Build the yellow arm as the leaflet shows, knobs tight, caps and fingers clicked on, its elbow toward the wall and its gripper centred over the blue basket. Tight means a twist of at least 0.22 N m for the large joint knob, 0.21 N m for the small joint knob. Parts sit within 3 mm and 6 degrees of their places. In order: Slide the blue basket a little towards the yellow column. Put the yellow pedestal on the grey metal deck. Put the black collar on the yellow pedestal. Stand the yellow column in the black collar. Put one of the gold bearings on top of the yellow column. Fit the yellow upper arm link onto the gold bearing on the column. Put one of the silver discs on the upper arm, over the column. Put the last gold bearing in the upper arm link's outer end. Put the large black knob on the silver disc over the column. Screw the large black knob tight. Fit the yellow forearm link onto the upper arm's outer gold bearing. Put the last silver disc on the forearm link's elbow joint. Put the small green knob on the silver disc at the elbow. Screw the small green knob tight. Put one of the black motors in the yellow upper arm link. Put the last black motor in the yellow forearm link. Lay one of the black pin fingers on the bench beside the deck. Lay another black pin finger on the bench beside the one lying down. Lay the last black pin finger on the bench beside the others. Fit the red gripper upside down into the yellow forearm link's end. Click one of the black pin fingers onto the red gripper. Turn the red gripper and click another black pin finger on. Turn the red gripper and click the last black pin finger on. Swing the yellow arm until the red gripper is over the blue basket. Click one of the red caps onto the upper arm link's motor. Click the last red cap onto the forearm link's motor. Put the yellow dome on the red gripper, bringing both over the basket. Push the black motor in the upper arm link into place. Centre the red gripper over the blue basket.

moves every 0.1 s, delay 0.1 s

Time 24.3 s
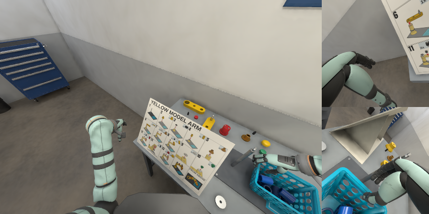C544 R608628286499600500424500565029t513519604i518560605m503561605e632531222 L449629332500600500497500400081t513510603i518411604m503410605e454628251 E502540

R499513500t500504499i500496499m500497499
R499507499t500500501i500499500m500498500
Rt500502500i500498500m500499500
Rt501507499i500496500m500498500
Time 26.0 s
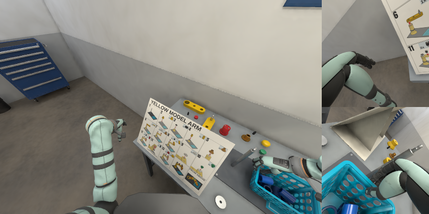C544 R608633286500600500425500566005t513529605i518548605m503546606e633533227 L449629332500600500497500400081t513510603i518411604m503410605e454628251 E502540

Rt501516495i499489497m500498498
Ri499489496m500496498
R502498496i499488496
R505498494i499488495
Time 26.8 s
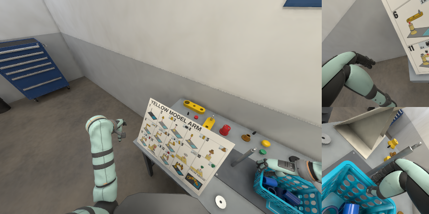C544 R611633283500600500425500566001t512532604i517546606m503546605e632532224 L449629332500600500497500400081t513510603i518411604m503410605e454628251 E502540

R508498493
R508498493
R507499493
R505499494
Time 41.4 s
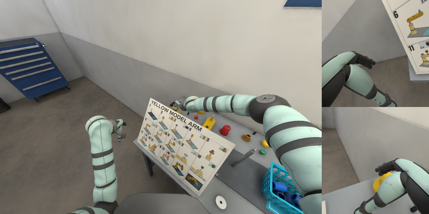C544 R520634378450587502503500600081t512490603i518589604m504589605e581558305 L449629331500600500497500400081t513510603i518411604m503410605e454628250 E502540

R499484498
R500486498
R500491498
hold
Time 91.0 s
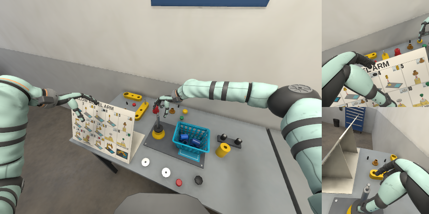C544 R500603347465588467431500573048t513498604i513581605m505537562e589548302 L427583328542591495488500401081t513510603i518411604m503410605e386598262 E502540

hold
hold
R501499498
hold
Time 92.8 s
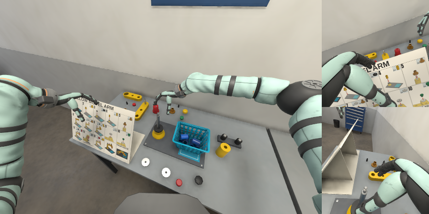C544 R504598347465588467432500573076t513495604i520583606m505584605e593546300 L427583328542591495488500401081t513510603i518411604m503410605e387598261 E502540

R549510495501506500500t500501500i501500500m500499500e532500480
R550512495501508499500t500506501i500497500m500497500e531499478
R550512493500508498500t500501500i500501500m500499500e530502476
R549513491500508499500t500505500i500499500m500497500e529502474
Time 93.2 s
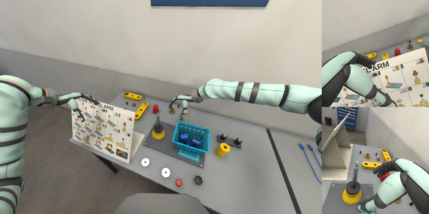C544 R524603345462588472439499579068t513500605i520579606m505581605e607546291 L427583328542591495488500401081t513510603i518411604m503410605e386598262 E502540

R548513489500509499500t500498500
R547514486500510498500t500498500m500499500
R547513482501509498500
R545513479501509499500
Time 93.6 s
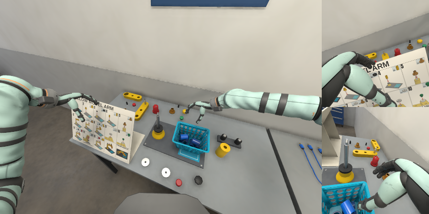C544 R543609342460589477449500586064t513502605i520579606m505579605e620546278 L427583328542591495488500401081t513510603i518411604m503410605e386598262 E502540

R543513476500509499500
R541513473500509498500
R540513472500509498500
R539514471500508499500
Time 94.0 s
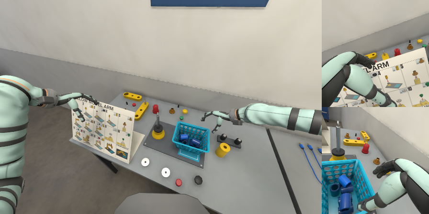C544 R565616331459590485464499593065t513501605i520578606m505579605e629544262 L427583328542591495488500401081t513510603i518411604m503410605e386598262 E502540

R537517471500507499500
R536521472500506499500
R530522477500505499500
R520520485
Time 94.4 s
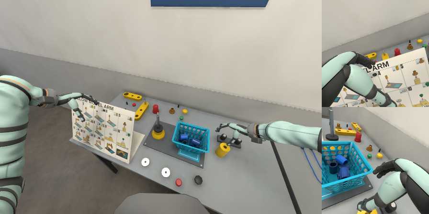C544 R582624319459591490475499597065t513501605i520578606m505579605e634543248 L427583328542591495488500401081t513510603i518411604m503410605e386598262 E502540

R511514492
R504506497
hold
hold
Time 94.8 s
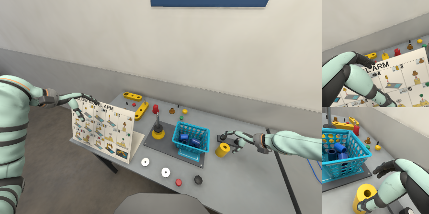C544 R588631315459591491477500597065t513501605i520578606m505579605e635546245 L427583328542591495488500401081t513510603i518411604m503410605e386598262 E502540

hold
hold
R499499499
hold
R499498499
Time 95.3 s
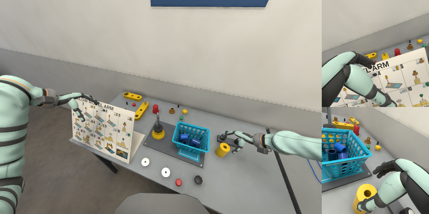C544 R588631315460591491477500597065t513501605i520578606m505579605e635546245 L427583328542591495488500401081t513510603i518411604m503410605e386598262 E502540

R499498499
hold
hold
R500507499
R500515500499500501500t500501500i500499500m500497500
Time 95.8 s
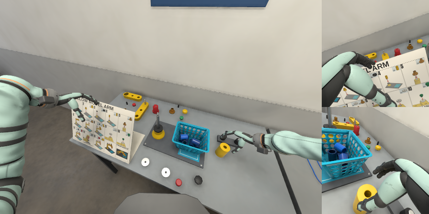C544 R587631315460591491477500597065t513501605i520578606m505579605e635546245 L427583328542591495488500401081t513510603i518411604m503410605e386598262 E502540

R500518500t500502500m500498500
R500518499t501514500i500494500m500493499
R500515499t500502500i500497500m500498500
R500512499t500509500i500495500m500494500
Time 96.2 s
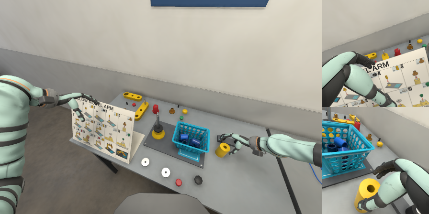C544 R587639315459590490477500597059t513505605i520576606m505575605e635552247 L427583328542591495488500401081t513510603i518411604m503410605e386598262 E502540

R500506499t499495500i500501500m500502501
Rt500496499m500502500
hold
Rt500500499i500499500m500497500
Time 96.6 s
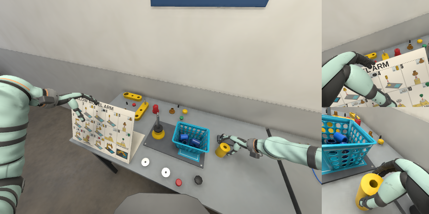C544 R587643315459590490477500597056t513506605i520574606m505574605e635555247 L427583328542591495488500401081t513510603i518411604m503410605e386598262 E502540

Rt500505500i500492500m500495500
Rt500506500i500490500m500495500
Rt500506500i500497500m500495500
Rt500505500i500496500m500495500
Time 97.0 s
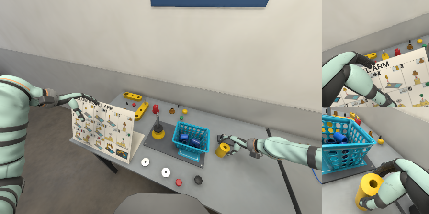C544 R587643315459591490477500597049t513508604i520568606m505570605e635555247 L427583328542591495488500401081t513510603i518411604m503410605e386598262 E502540

Rt500505500m500498500
Rt501518497i499489498m500492498
Rt502531492i499484496m500486496
R500497499t503534490i498482496m499484495
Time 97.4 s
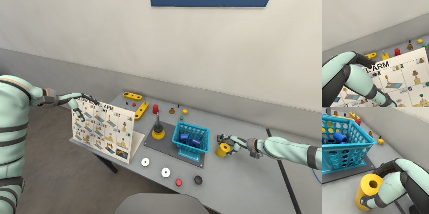C544 R587643315459591490477500597044t513511604i520566606m505568605e635555247 L427583328542591495488500401081t513510603i518411604m503410605e386598262 E502540

R500487499t503532491e500487501
R500474499t502528493i498484497m500486496
R499461499t502524495i499487498m500488498
R499452499t501519497i499489499m500491499
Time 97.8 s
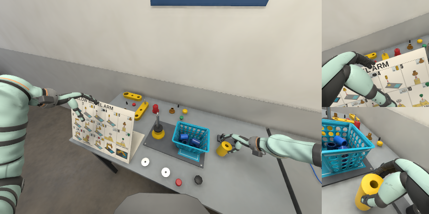C544 R588637315459591490477500597042t513512604i520566605m505567605e635549247 L427582328542591495488500401081t513510603i518411604m503410605e386598262 E502540

R499448499t501515498i499492499m500493499
R499447499t501511499i499493499m500494499
R499446499t501509499i500495499m501496499
R499446500t501511499i500494499
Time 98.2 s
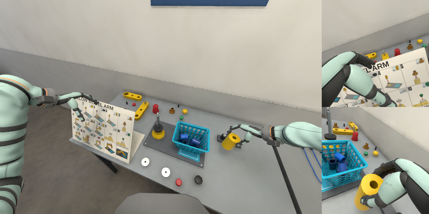C544 R588618315459591490477500597043t513511605i520566605m505567605e634536239 L427582328542591495488500401081t513510603i518411604m503410605e386598262 E502540

R499447500t501516498i499492499m500494499
R499448499t501520497i499490499m500491498
R499457499t501522496i499489499
R500470499t501521496
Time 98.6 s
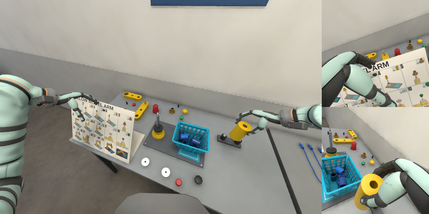C544 R587592315459591490477500597043t513511605i520566605m505567605e632529231 L427582328542591495488500401081t513510603i518411604m503410605e386598262 E502540

R500484499t501520496
Rt501518497i498490498
Rt501517497i498491498m499492498
Rt501516498
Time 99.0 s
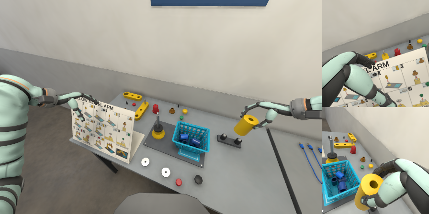C544 R587584315459591490477500597042t513511604i521565606m506567605e632527229 L427582328542591495488500401081t513510603i518411604m503410605e386598262 E502540

Ri499492499m500493499 B500501501
Rt501517497i499491499 B504507509
R499498499t501519497i499490499m500492499 B510519524
Rm500491498 B515532540
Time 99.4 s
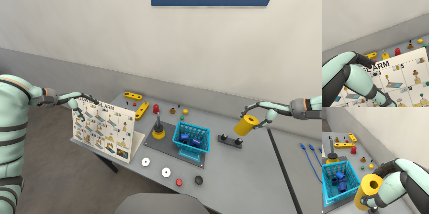C544 R587584315458590490477500597043t513511605i520566605m505567605e630527230 L427582328541591496488500401081t513510603i518411604m503410605e384598263 E502540

B520542552
Rm500492498 B523549560
B524552564
Rt501517497i499491498 B523549562
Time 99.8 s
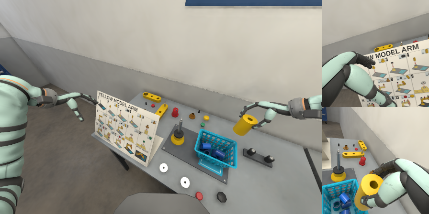C544 R586584315459590490477500597043t513511604i520565606m505567605e631527229 L426583328542591495488500401081t513510603i518411604m503410605e385598262 E502540

B520543554
Rm500493498 B516534542
Rt501518497i499491499 B510521527
Rt501519497m500492498 B504508511
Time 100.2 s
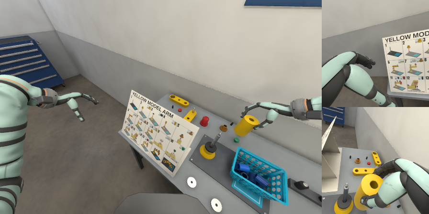C544 R588584314459591490477501597043t513511604i520565605m505567605e633527227 L428583327542590495488500401081t513510603i518411604m503410605e388598260 E502540

Rt501520497i499490499
Rm500491498
hold
hold
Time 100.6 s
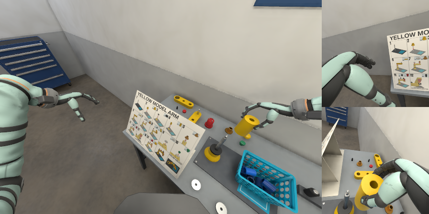C544 R588584315458590490477500597042t513511604i520565605m505567605e631527229 L427582328541591496488500401081t513510603i518411604m503410605e385598262 E502540

Rt501518497m500492498
hold
hold
hold
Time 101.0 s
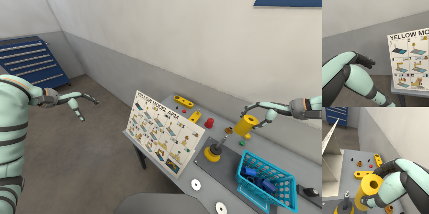C544 R588584315459591490477501597043t513511604i520565605m505567605e632527228 L427583328542591495488500401081t513510603i518411604m503410605e386598262 E502540

hold
R496490499500496500500
R489482500500492500500
R481484500500488500500
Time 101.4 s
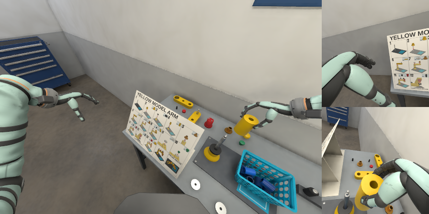C544 R587584315459590489476500597043t513511604i520565605m505567605e631527229 L427582328542591495488500401081t513510603i518411604m503410605e386598262 E502540

R475491498500486500500t501517498i499491499m500493499
R475500494501487500500
R479509491501490500500
R488515494500495500500t501517497
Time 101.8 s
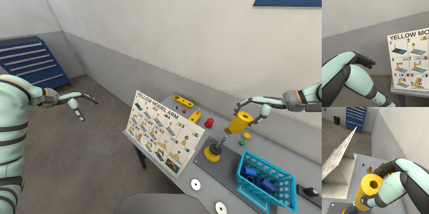C544 R579579314462591482459500591043t513511605i520566606m505567605e632529234 L427582328542591495488500401081t513510603i518411604m503410605e386598262 E502540

R497517497
R500510498
R500502499
hold
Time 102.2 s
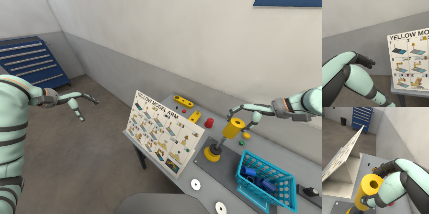C544 R574586312463591480453500588043t513511605i520566606m505567605e633531237 L427582328542591495488500401081t513510603i518411604m503410605e386598262 E502540

hold
R498503499501500498500
R497508499502500497500
R498513499
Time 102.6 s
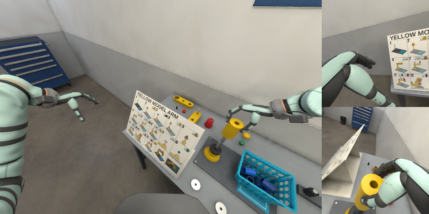C544 R574588313465591481453500588043t513511604i520566606m505567605e633531237 L427582328542591495488500401081t513510603i518411604m503410605e386598262 E502540

R499517498
R500515498
R500512499
R500519499
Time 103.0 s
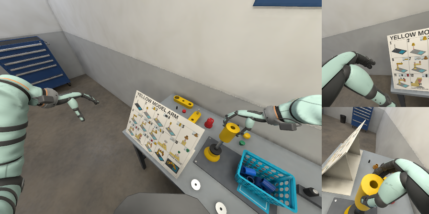C544 R574595312465592481453500588043t513511604i520566606m505567605e633533239 L427582328542591495488500401081t513510603i518411604m503410605e386598262 E502540

R500529499
R500536499
R500539499
R500537499
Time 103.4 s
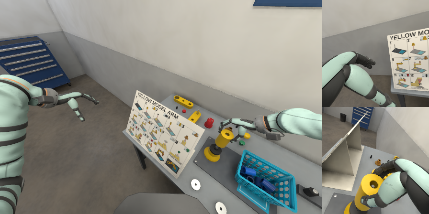C544 R574609312465592481453500588043t513511604i520566606m505567605e634537243 L427582328542591495488500401081t513510603i518411604m503410605e386598262 E502540

R500531499
R500522498
R500512498
R500504499
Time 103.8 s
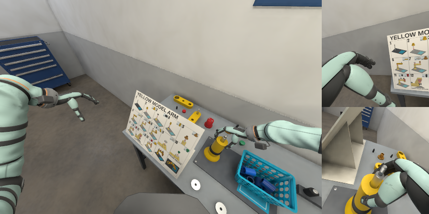C544 R574622312465592481453500588043t513511604i520566606m505567605e634544247 L427582328542591495488500401081t513510603i518411604m503410605e386598262 E502540

R500500499
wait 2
Rt501513499i499493499m500494499
Rt500504500i500498500m500498500
Rt500499500i500501500m500501500
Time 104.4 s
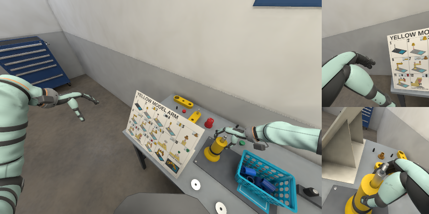C544 R574623312465592481453500588045t513510605i520567606m505568606e634545248 L427582328542591495488500401081t513510603i518411604m503410605e386598262 E502540

Rt500499500i500501500
Rt500499500i500502500m500502500
Rt500498500i500502500m500503500
Rt500495500i500507500m500506500
Ri500506500m500504500
Rt500498500
Ri500501500
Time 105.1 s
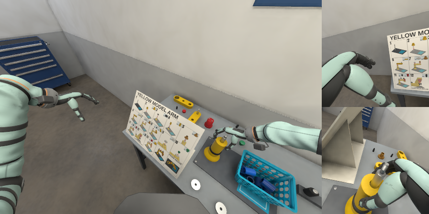C544 R574623312465592481453500588055t513505605i520573606m505573605e634545248 L427582328542591495488500401081t513510603i518411604m503410605e386598262 E502540

R500497499t500497500i500503500m500504500
R502489500t500495500i500505500m500505500
R503479501
R502468501
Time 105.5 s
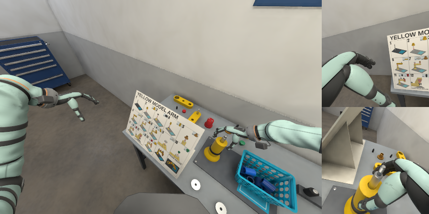C544 R574621312465592481453500588062t513502605i520577606m505577606e634544247 L427582328542591495488500401081t513510603i518411604m503410605e386598262 E502540

R501459501
R501455504
R501458511t500502500i500499500m500497500
R503479528500500499500t500508500i500494500m500492500e497502519
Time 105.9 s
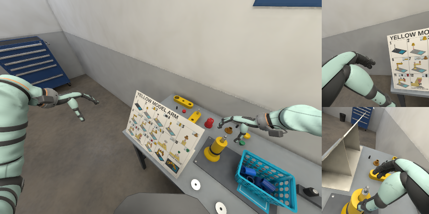C544 R575602315466592482453500588066t513500605i520579606m505578605e634537243 L427582328542591495488500401081t513510603i518411604m503410605e386598262 E502540

R505501543501500498500t500511500i500490500m500488500
R506512549502500496500t500511500i500490500m500490500
R506515549503500495500t500503500i500492500m500495500
R504515548504500495500t500503500i500496500m500497500
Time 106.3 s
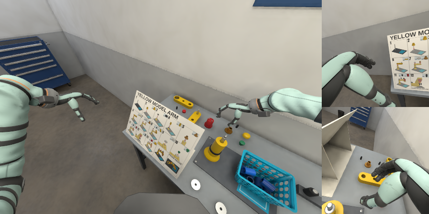C544 R577603333469593482452501588044t513511605i520568606m505567606e632542254 L427583328542591495488500401081t513510603i518411604m503410605e386598262 E502540

R501516546504500494500i500499499m500498499
R495517545505501493500t501513498i499495499m500493498
R489518545505501493500t500500499i500499500m500499500e475515541
R481520542505500493500t500499500m500502501
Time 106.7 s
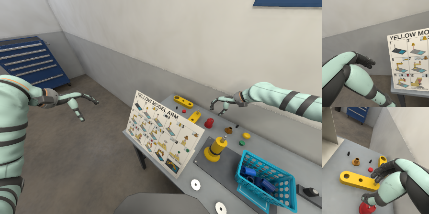C544 R577610354477596487452501588032t513518604i520564605m505562604e625551271 L427582328542591495488500401081t513510603i518411604m503410605e386598262 E502540

R473520538505500493500
R465519531505501493500
R460519525505501493500
R456518519505500494500
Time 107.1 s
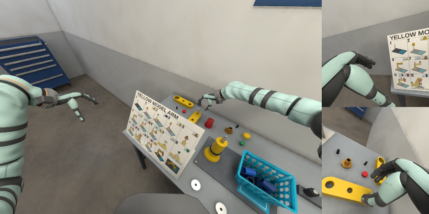C544 R565619370486599492452501588038t513514604i520565606m505565606e612556287 L427583328542591495488500401081t513510603i518411604m503410605e386598261 E502540

R453517515504500494500
R452518512504500494500e460504525
R452520511504500494500
R455523510504500495500
